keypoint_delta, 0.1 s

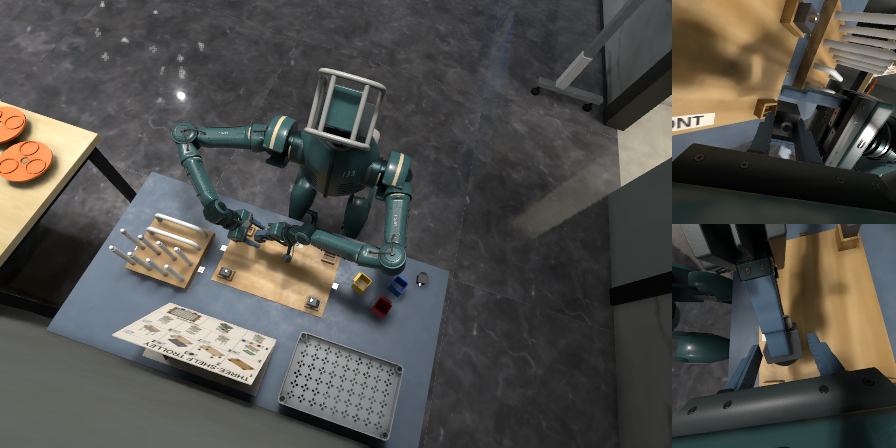R -166 1210 485, 61 79 -8, -18 4 -98, 64. L -151 1197 484, -77 61 19, -61 -79 7, 27. Base. Camera 1949, 9 91 41, 99 -10 0

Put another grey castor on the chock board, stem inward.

R493491501 L500500500516521499484480502
